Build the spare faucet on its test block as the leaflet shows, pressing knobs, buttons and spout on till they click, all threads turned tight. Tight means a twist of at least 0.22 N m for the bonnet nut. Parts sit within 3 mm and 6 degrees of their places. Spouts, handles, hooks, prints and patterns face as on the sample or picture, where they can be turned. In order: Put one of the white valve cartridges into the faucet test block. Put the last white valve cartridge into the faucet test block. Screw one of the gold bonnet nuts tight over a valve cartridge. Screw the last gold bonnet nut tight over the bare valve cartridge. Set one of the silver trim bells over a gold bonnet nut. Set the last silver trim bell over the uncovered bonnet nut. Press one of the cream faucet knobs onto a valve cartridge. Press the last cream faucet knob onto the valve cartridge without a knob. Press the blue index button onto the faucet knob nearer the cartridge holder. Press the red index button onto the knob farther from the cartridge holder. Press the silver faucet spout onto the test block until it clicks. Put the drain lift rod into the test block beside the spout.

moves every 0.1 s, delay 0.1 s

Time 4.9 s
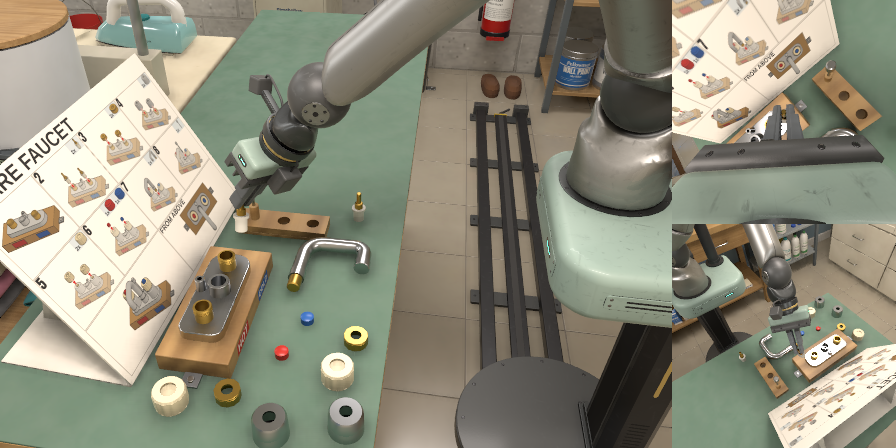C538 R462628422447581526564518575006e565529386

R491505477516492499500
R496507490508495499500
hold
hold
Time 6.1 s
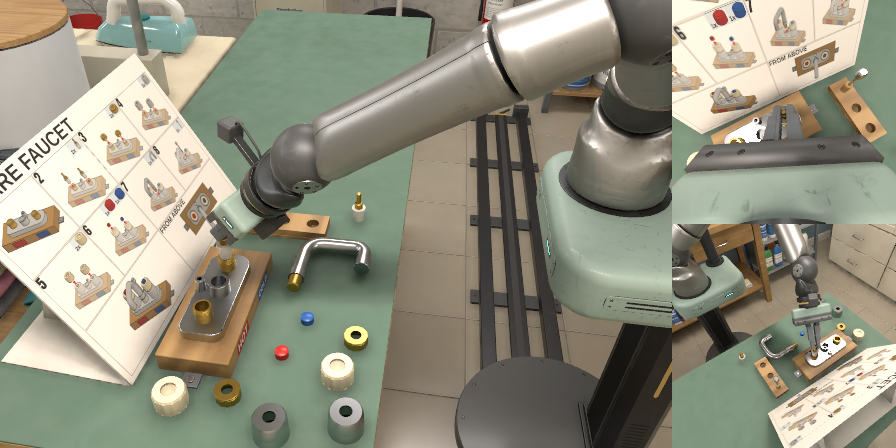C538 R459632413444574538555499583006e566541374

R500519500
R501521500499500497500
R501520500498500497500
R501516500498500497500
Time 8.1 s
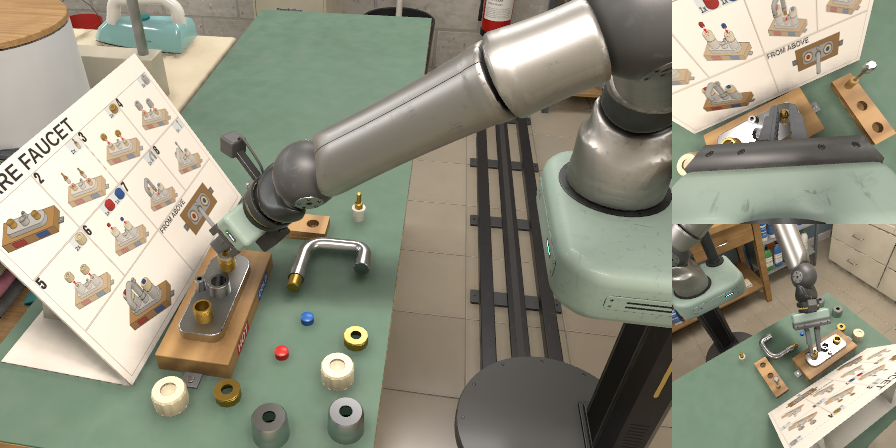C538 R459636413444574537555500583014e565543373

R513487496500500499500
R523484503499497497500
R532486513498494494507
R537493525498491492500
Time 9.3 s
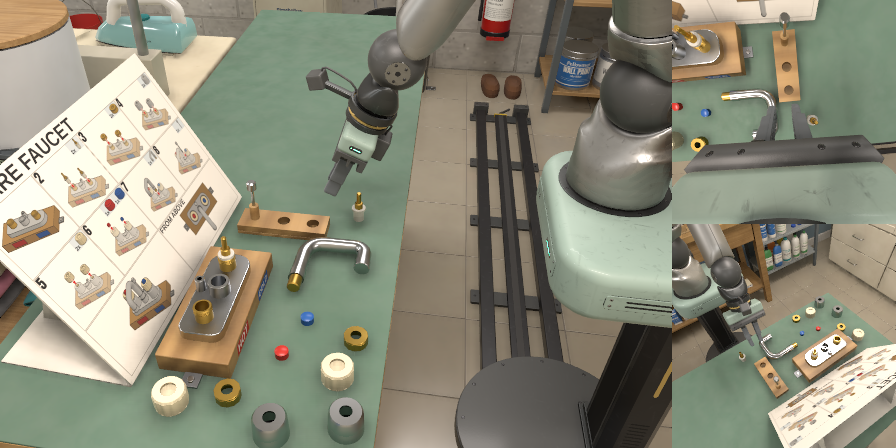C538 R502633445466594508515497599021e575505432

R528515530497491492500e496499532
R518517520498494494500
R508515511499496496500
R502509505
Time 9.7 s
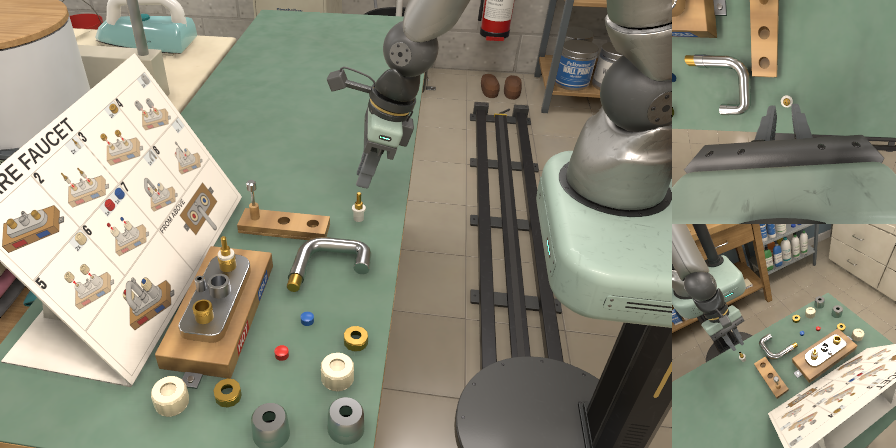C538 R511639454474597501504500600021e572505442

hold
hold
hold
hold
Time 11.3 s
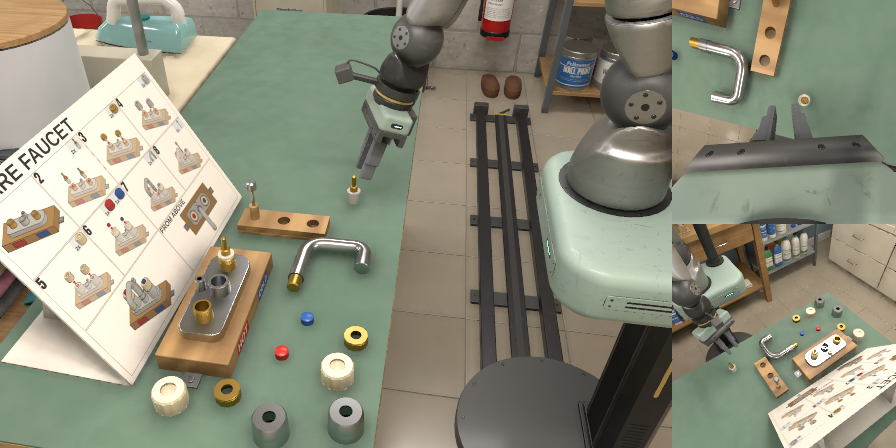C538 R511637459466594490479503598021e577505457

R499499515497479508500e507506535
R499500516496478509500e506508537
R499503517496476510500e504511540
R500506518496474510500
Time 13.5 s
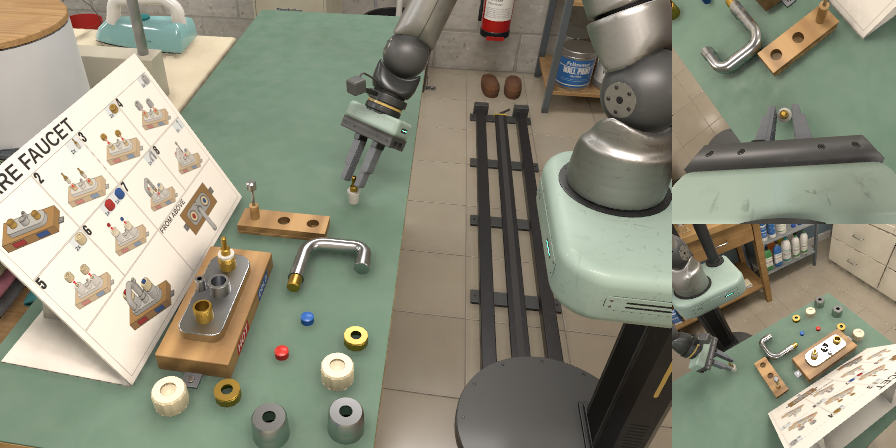C538 R506648466461583460428500570021e573520492

hold
hold
R500498500
R499489499
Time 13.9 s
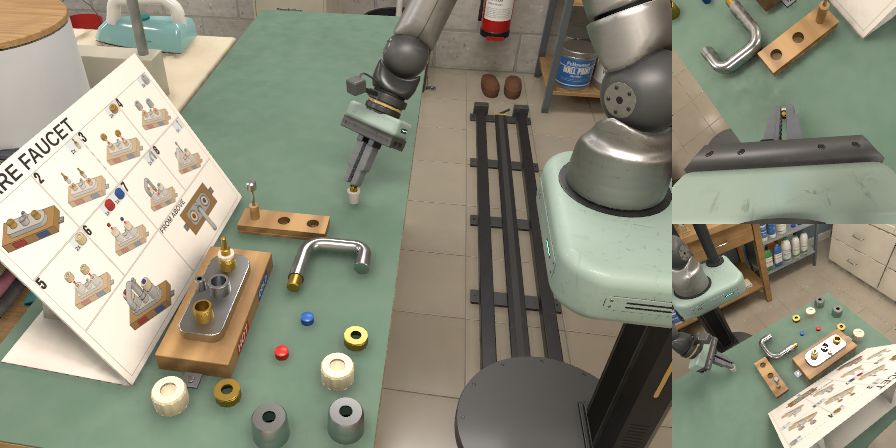C538 R506648466461583460428500570006e573520492

R497479494
R490472482
R482470471500501500500
R475476462500502500500
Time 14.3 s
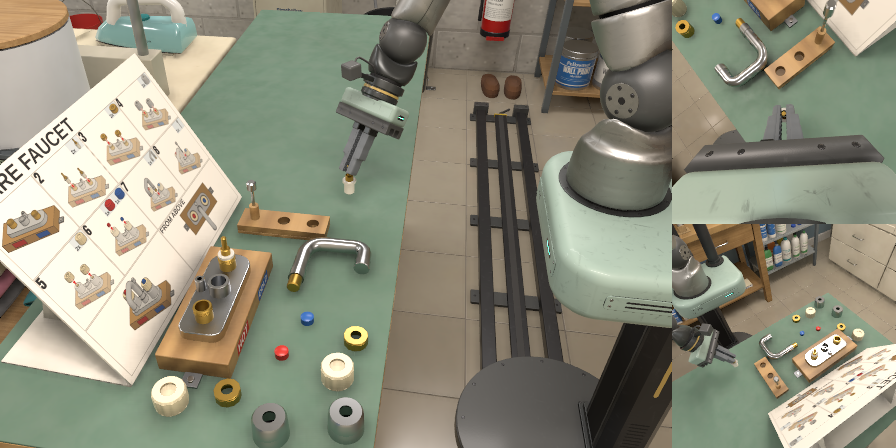C538 R502637459461583460429500570006e574513480

R472485456500502500500
R470491454
R470492454500502501500
R471493454
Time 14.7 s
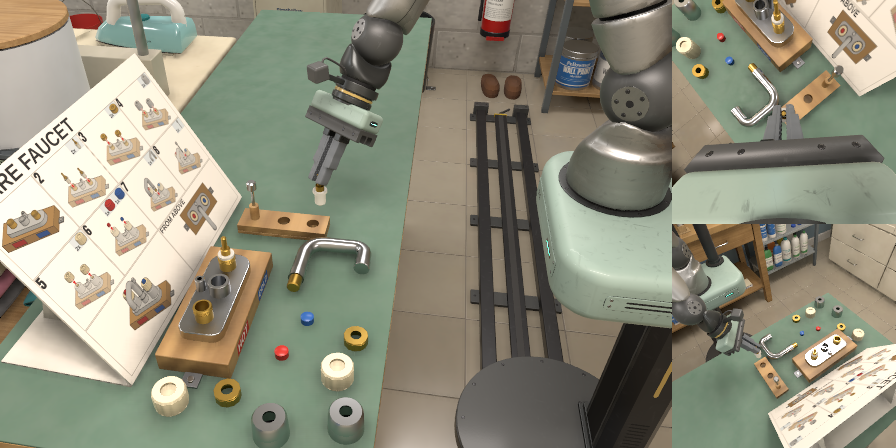C538 R489632440459583461431500572006e568512470

R471494454500502500500
R470494453500502500500
R471494453500502500500
R471494454500502501500
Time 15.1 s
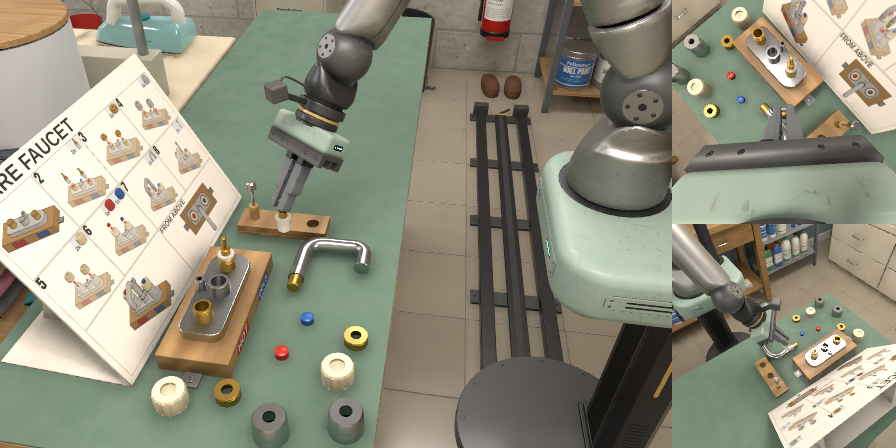C538 R476629419459583462433500574006e559513457

R471494454500502501500
R471494454500502500500
R471495454500502500500
R472498456
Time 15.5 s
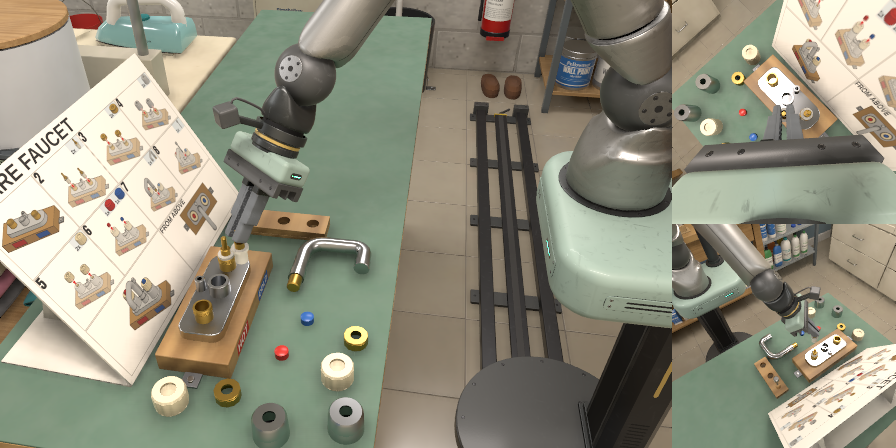C538 R462627399457583464435500576006e551517440

R476502461500501501500e487514464
R484507473
R491509485500501500500
R496506496
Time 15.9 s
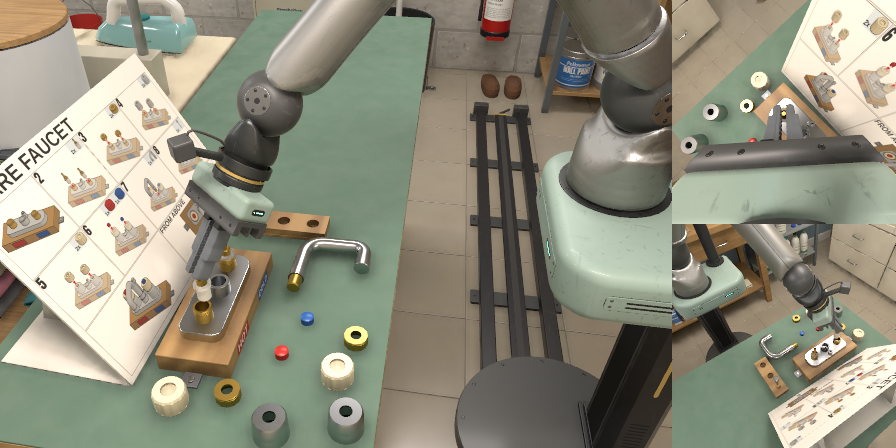C538 R454629387457583464436500577006e546522428

R499501498
hold
hold
R500504501
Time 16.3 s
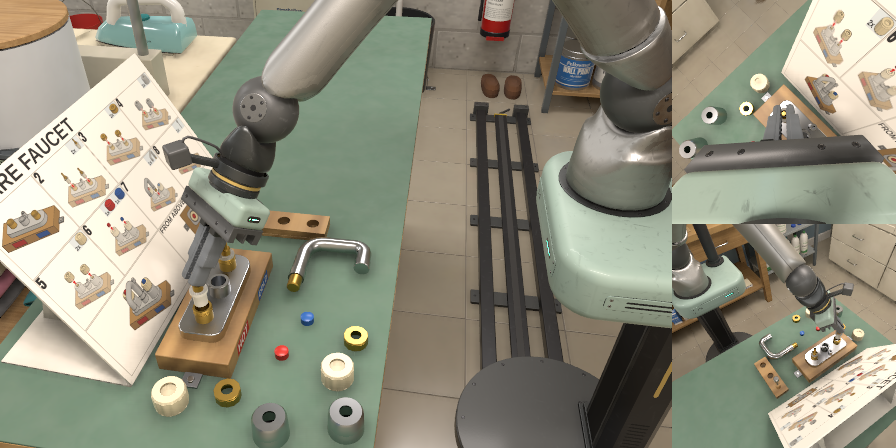C538 R454630386457583464436500577006e546523428

R500508502
R500510501
R500511500
R500515500
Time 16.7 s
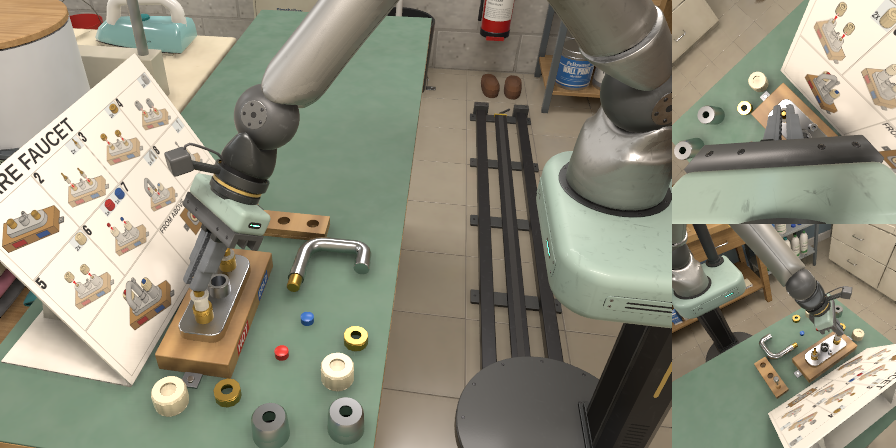C538 R454633387456582464436500577006e544524429

R500519500
R500521501501500499500
R500520501502500498500
R501516501
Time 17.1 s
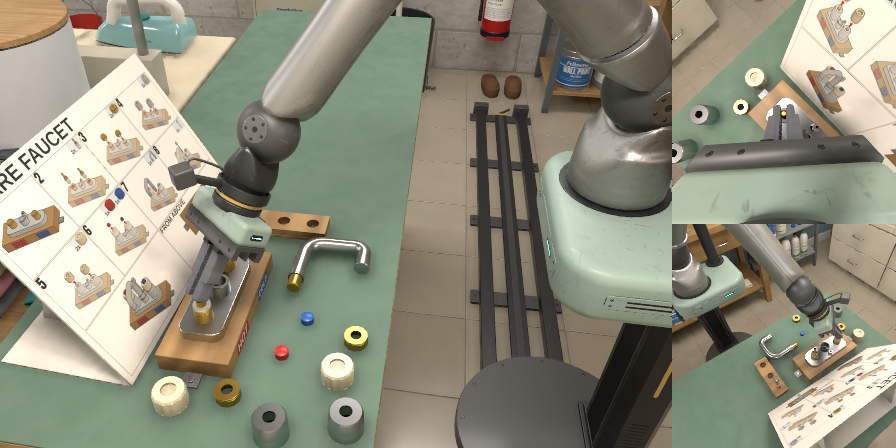C538 R454637387456582464436500577006e541527431

R501515501
R501512501
R501508501501500498500
R500504500501500499500
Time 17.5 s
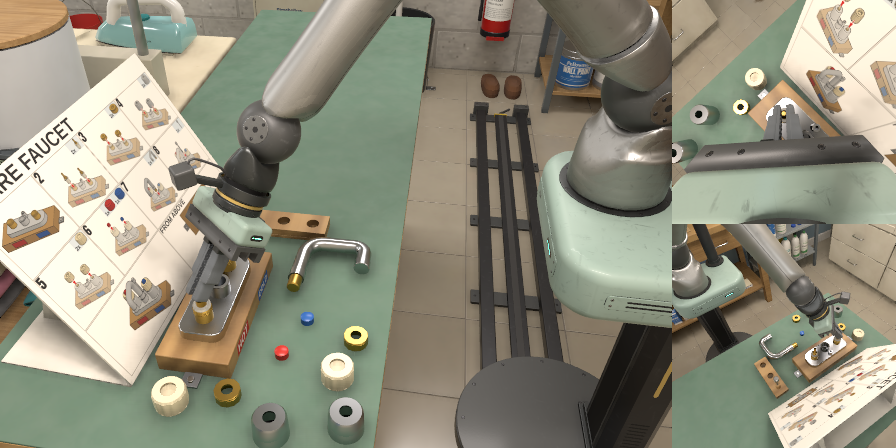C538 R454637387456582464436500577006e541526431

R500501500500500500500
R500500500
hold
hold
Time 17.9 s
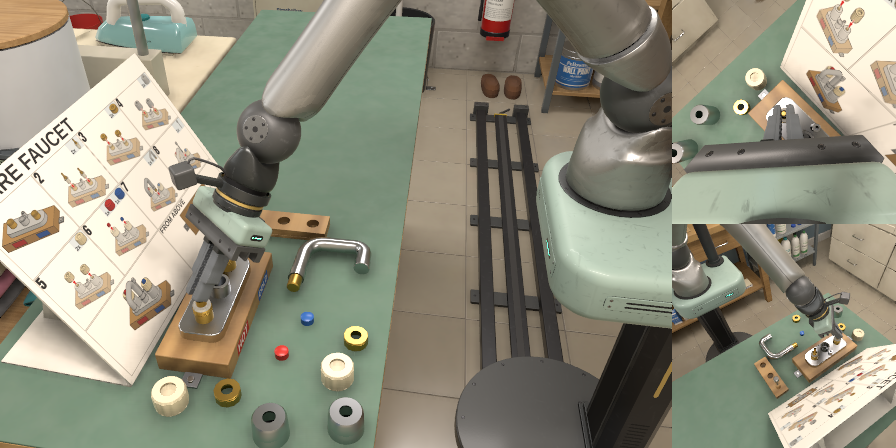C538 R454637387456582464436500577006e541526431

R500500500501500500510
R500500500501500500509
hold
R500500501
R502496502
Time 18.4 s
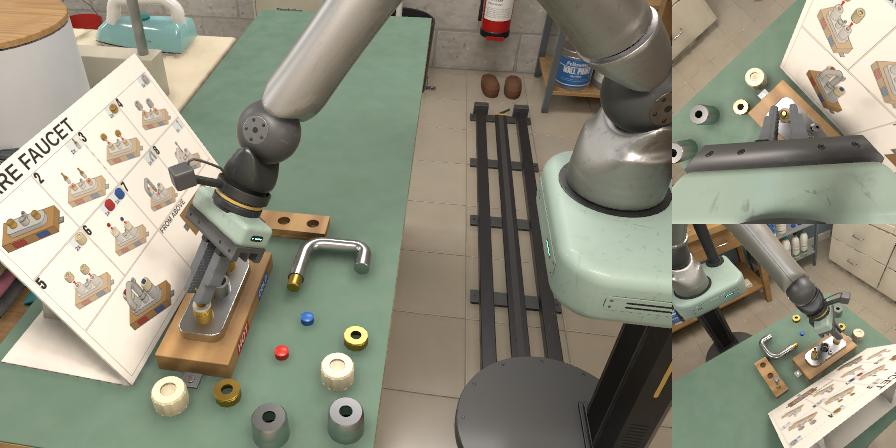C538 R454637387456583464436499577015e541526431

R506490505
R510485502503495500500
R513483493510486500500
R513486482516478501532
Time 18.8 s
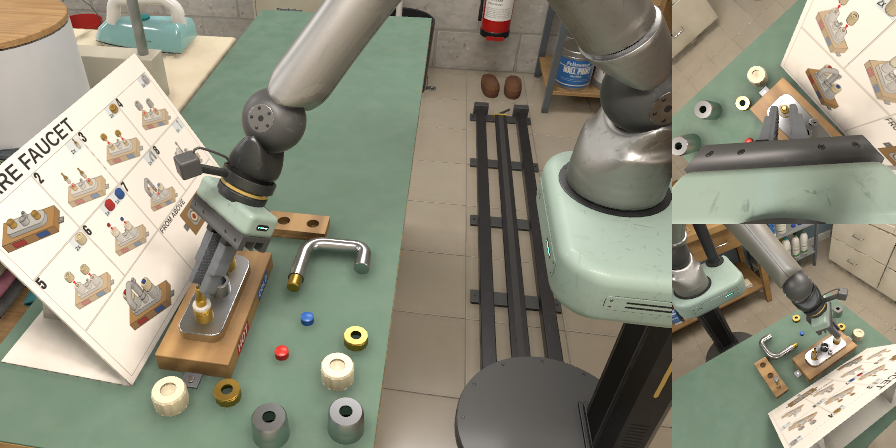C538 R457632387458584465432497573015e547522427

R511494474519473501500
R508502472520470500500
R506506472519469499500
R506510474518469498500
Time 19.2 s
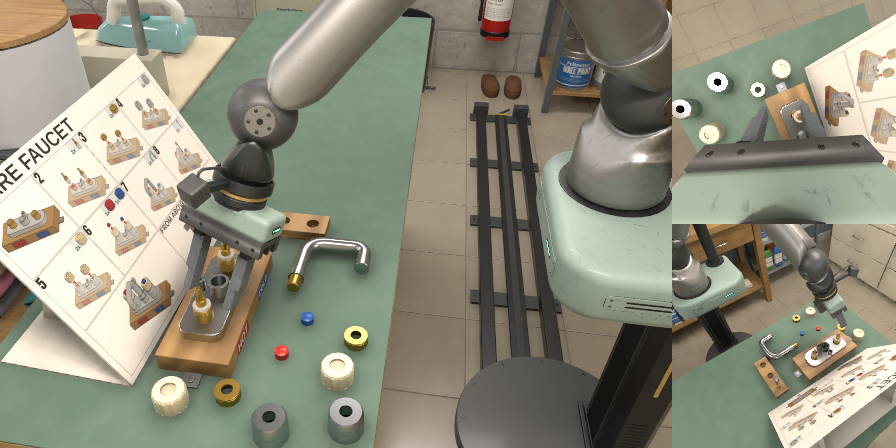C538 R462630376471592475408480535047e548525414

R505515477516468497500e490521475
R505520480515468496500e486525479
R505525485514467495500e482528485
R504528490512468494500e480530488
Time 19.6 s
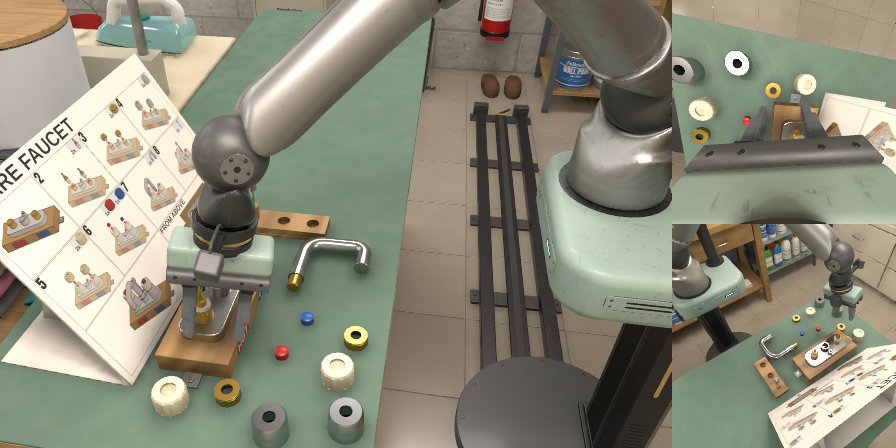C538 R464637366486598488403484482047e542535405

R503530494510470493500e480531490
R502527497507475494500
R501521499505482495500
R501513500503490497500
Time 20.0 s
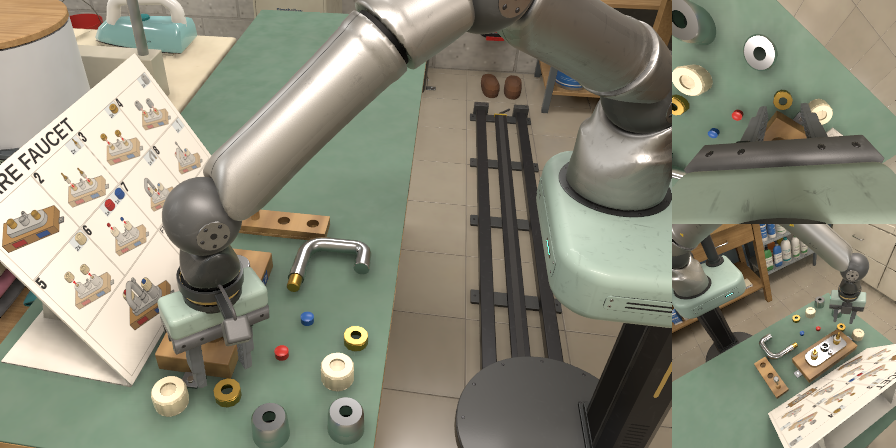C538 R465649364498600498418498443047e535547402

R501506500501496499500
hold
hold
hold
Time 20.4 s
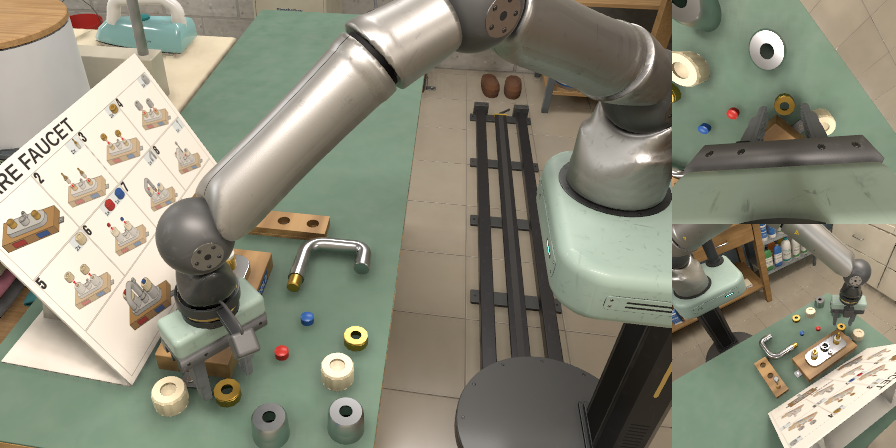C538 R465652364500600500422500437047e534548402

R500508500
R499516500
R499517500
R500513500
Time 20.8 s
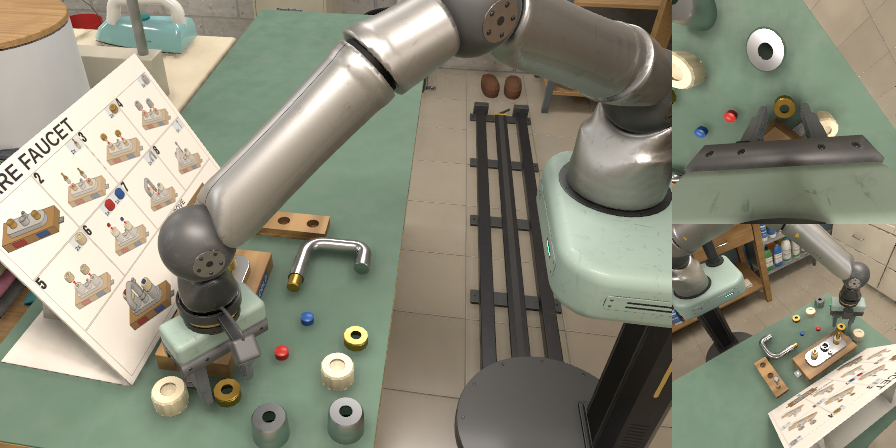C538 R465656364500600500422500438047e533551401

R500507500
R500503500500500500460
R500500500500500500460
R500500500500500500462
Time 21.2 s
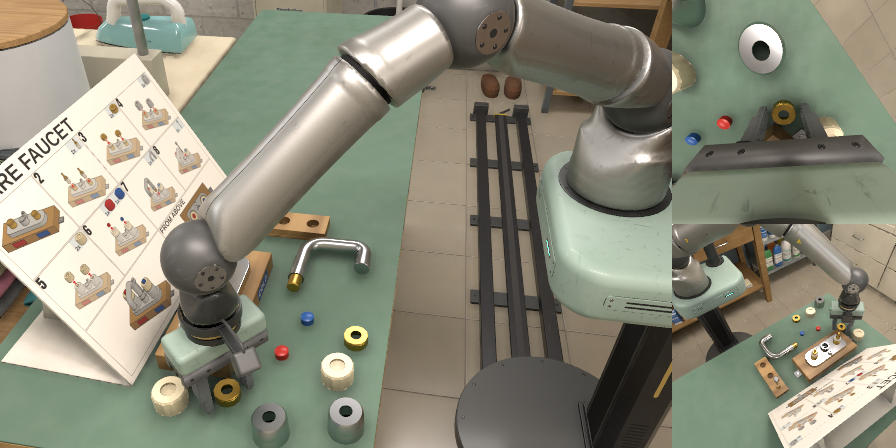C538 R465659364500600500422500438033e533552401

hold
R500498500500499500500
R500490501500495500500
R500480501500489500500
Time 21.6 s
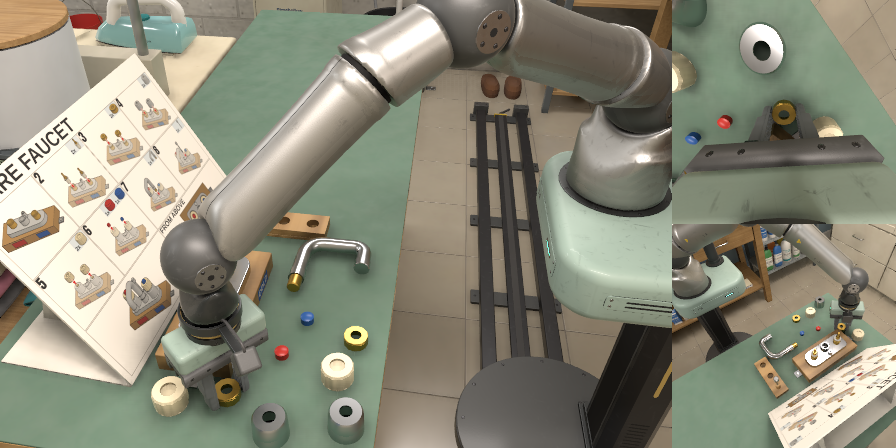C538 R465657364500600500424500435033e533551401

R499470503500478500500
R497463507500468500500
R494462512500463500500
R492465517500461500500e501485520
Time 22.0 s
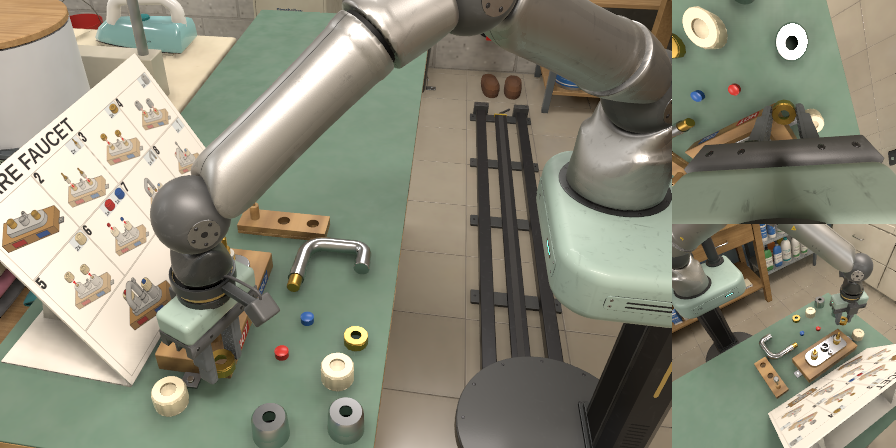C538 R464642368500600500459500409033e534544408

R490471523500461499500e499488522
R488476528500461499500
R486483532500463500500
R486488532500466500500
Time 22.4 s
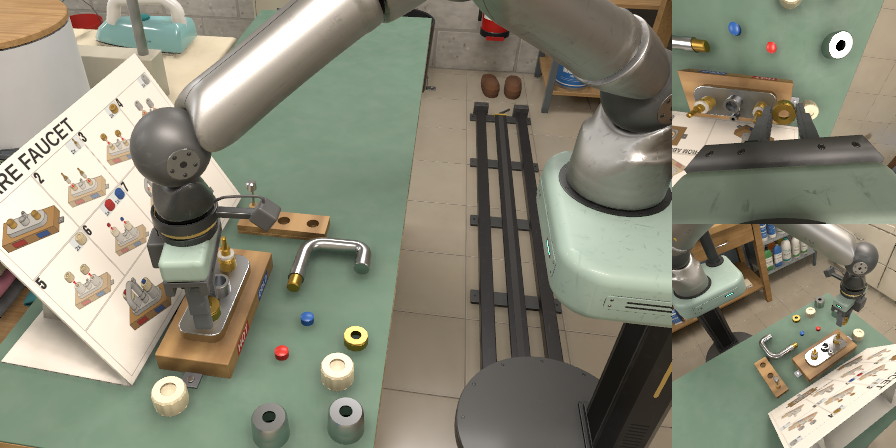C538 R458631379500600500516500401033e533540419

R489497525500474500500e489505530
R492505516500483500500e485511534
R496505509500491500500e489509523
hold
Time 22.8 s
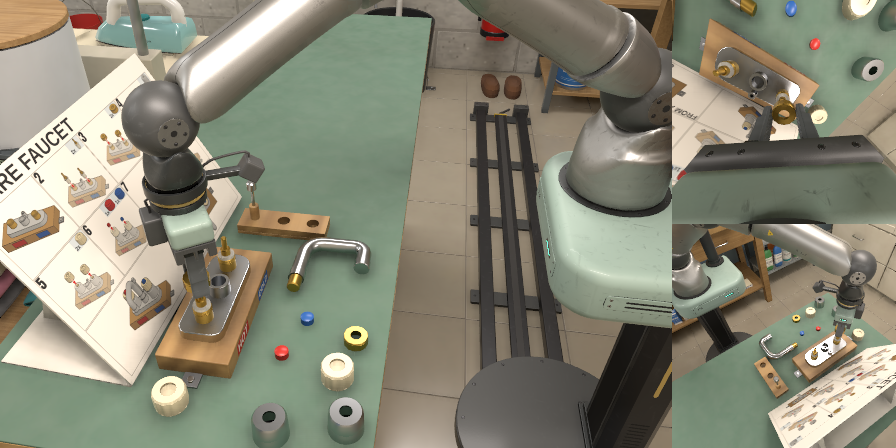C538 R455631387500600500543500410033e529542429

hold
hold
R500507500e496505503
R499514499e493510506
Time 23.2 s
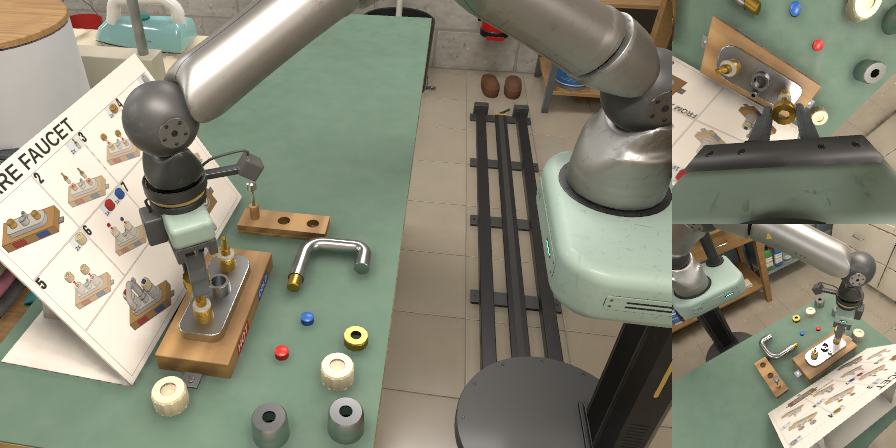C538 R455632388500600500544500410033e528543432

R499520500
R500520500
R501516500
R500510500
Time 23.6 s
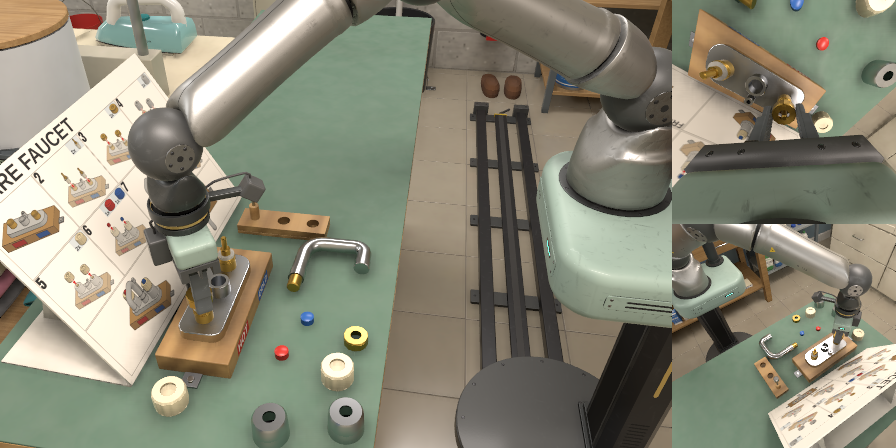C538 R455641387500600500544500410033e525547433

R500507500
R500506500
R500504500
hold
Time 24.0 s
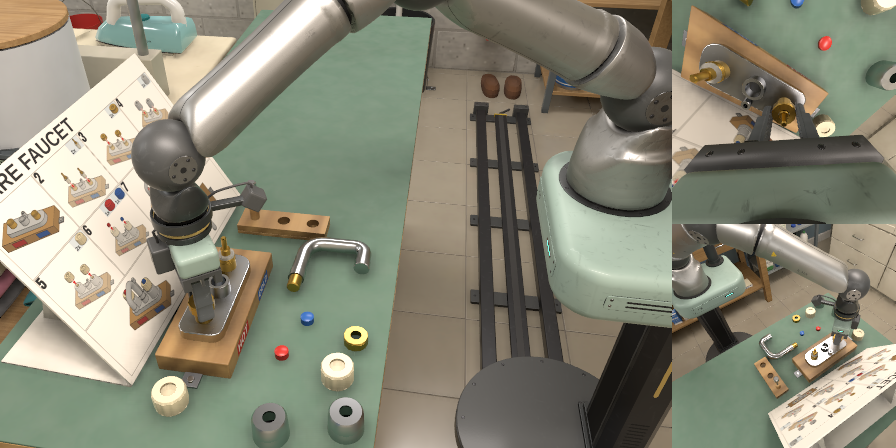C538 R455643387500600500544500410033e525548432

hold
R500502500500511500500
R500501500500524500500
R500501500500538500500
R500501500500549500500
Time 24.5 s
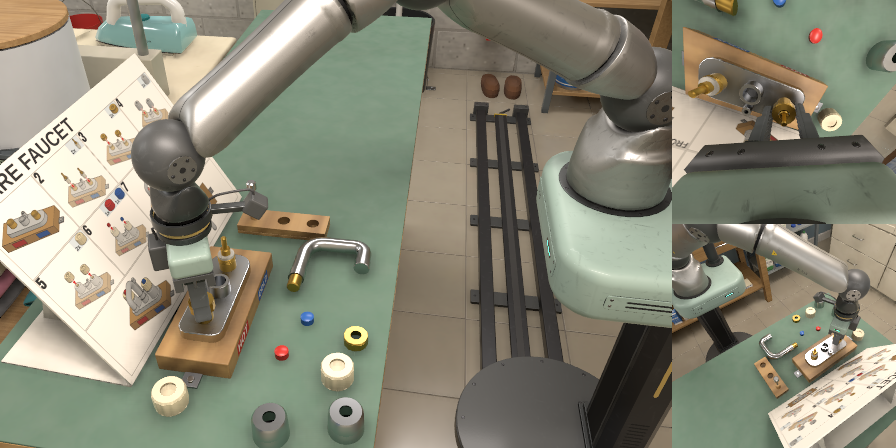C538 R455643387500600500520500402033e525548431

R500501500500553500500
R500501500500553500500
R500501500500553500500
R500501500500554500500
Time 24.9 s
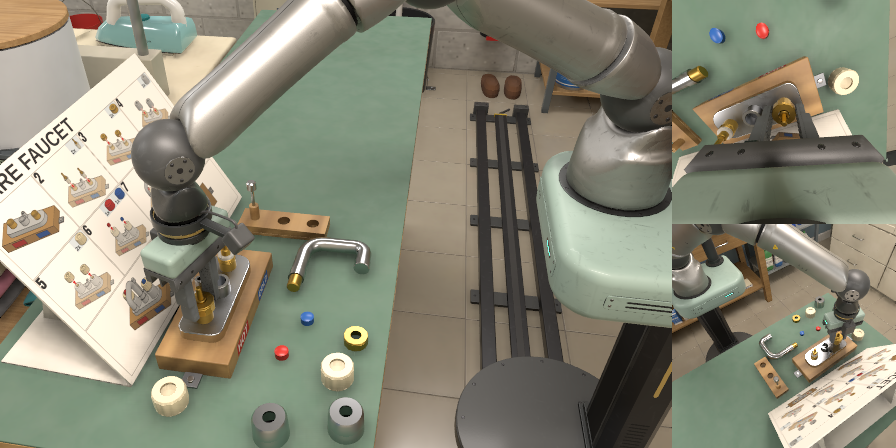C538 R455643388500600500436500423033e528545425

R500501500500553500500
R500501499500553500500
R499501499500553500500
R499501499500554500500
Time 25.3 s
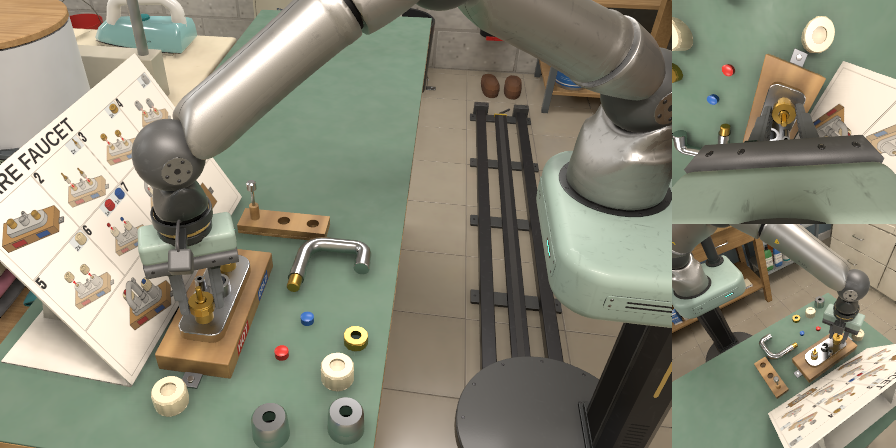C538 R455643388500600500400500493033e530544420

R499501500500554500500
R499501500500553500500
R499501499500553500500
R499501499500553500500e506502482
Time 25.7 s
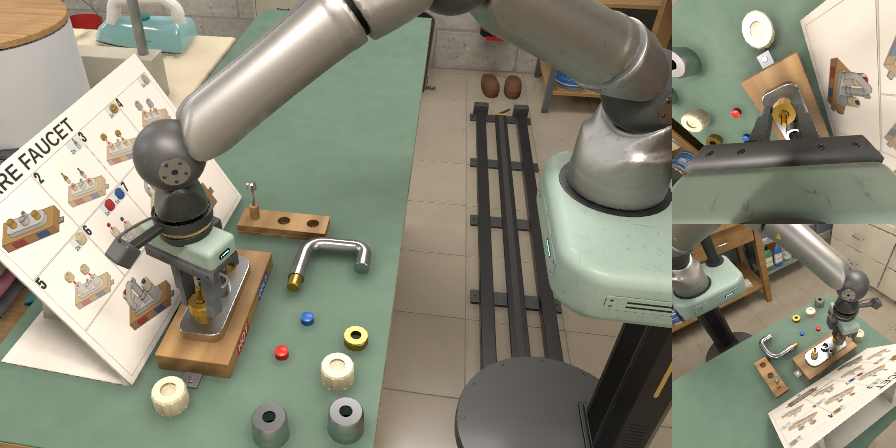C538 R455643388500600500426500568033e532544414

R499501500500554500500
R499501500500553500500
R499501500500553500500
R499501500500554500500
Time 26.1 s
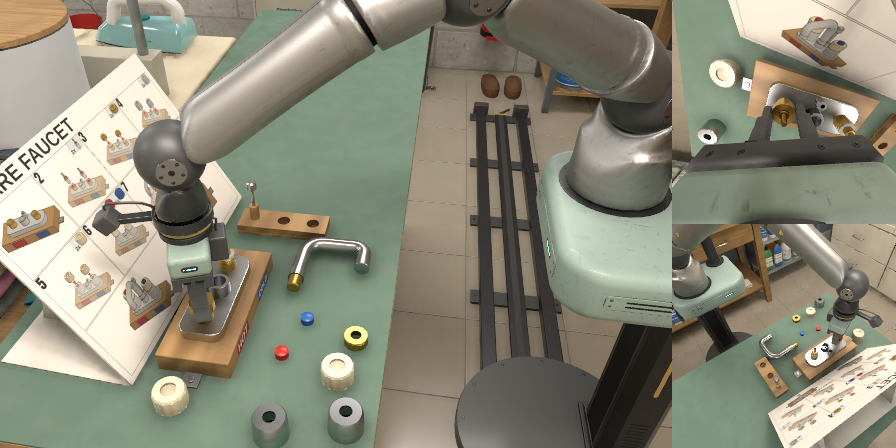C538 R455643387500600500499500600033e534544407

R499501500500554500500
R499501500500553500500
R499501500500553500500
R499501500500553500500
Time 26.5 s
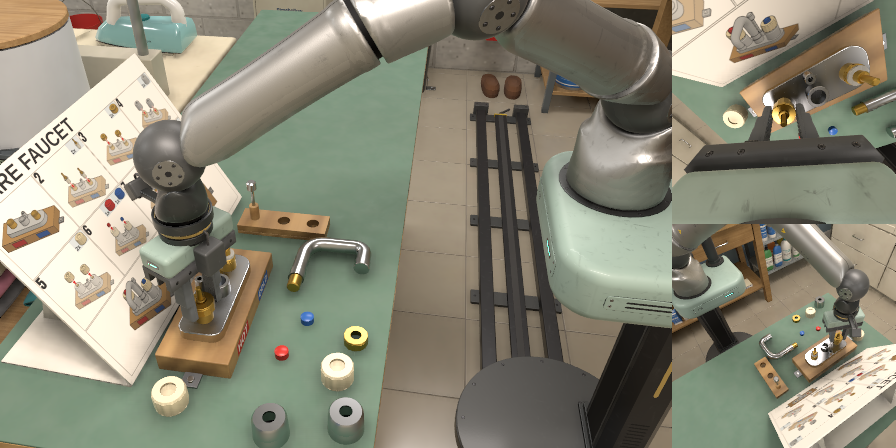C538 R455643387500600500572500570033e536546401

R499501500500553500500
R499501501500554500500
R499501501500554500500
R499501501500553500500e504509485
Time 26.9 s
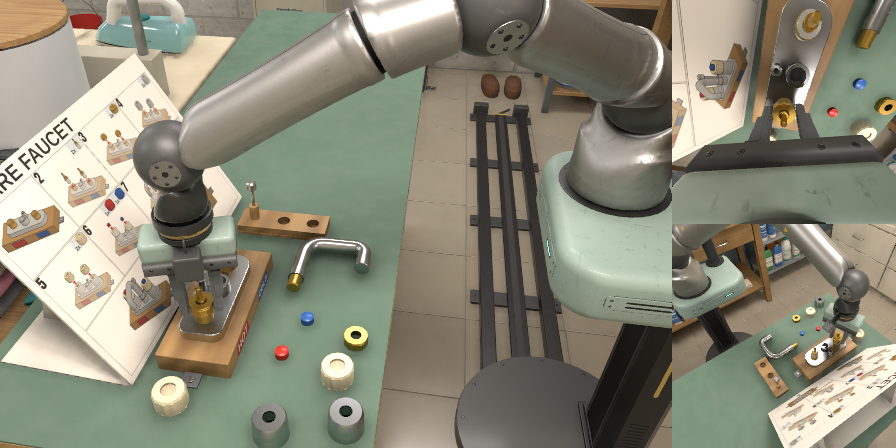C538 R455643387500600500600500495033e538548396

R499501501500553500500
R499501501500554500500
R499501501500553500500
R500501500500551499500
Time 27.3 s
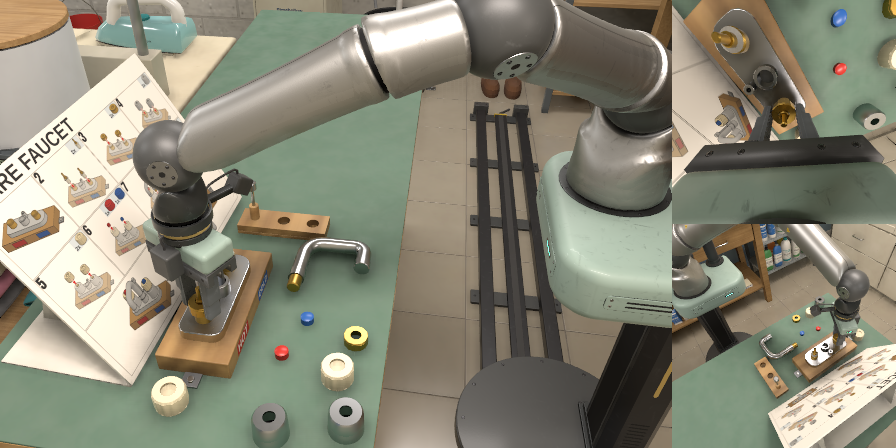C538 R455643387500600500573500431033e539551391

R500501500500542499500
R500501500500530500510
R500501500500516500507
R500501500500504500500
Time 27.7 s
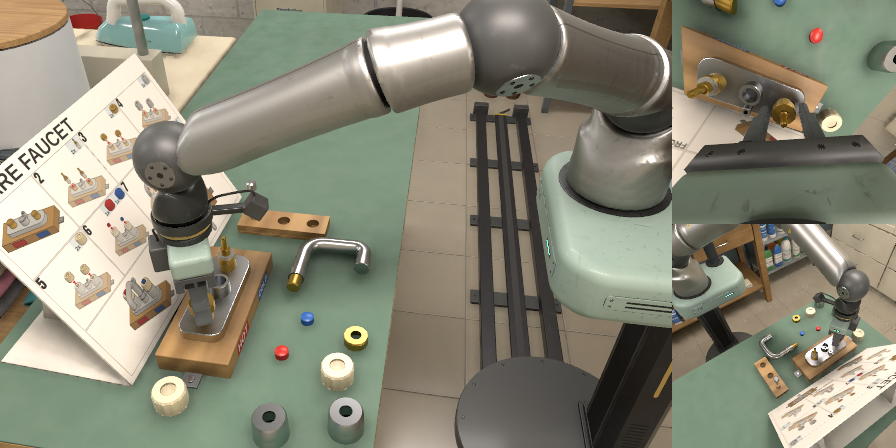C538 R455643387500600500524500403040e540554388

R499500501500489500500
R500500500500476500500
R500500500500462500500
R500500500500450500500e497495508
